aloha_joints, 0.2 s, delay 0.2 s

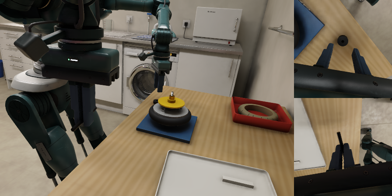R joints 50 97 -55 121 92 -84 115, 317 -430 193, -1 0 -100, -100 0 1, 6. L joints 90 31 -113 111 -99 68 106, 383 101 78, -1 -1 -100, -41 91 0, 44. Torso joints 434. Base. Camera 477 -728 371, -15 91 -38, 98 19 6
[1.563, 0.547, -1.972, 1.940, -1.723, 1.190, 1.844, 0.40, 0.880, 1.694, -0.959, 2.108, 1.603, -1.474, 2.012, 0.05, 0.434, 0.000, 0.000, 0.000]

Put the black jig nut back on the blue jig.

[1.528, 0.537, -1.988, 1.919, -1.760, 1.167, 1.846, 0.40, 0.880, 1.694, -0.959, 2.108, 1.604, -1.475, 2.012, 0.00, 0.434, 0.000, 0.000, 0.000]
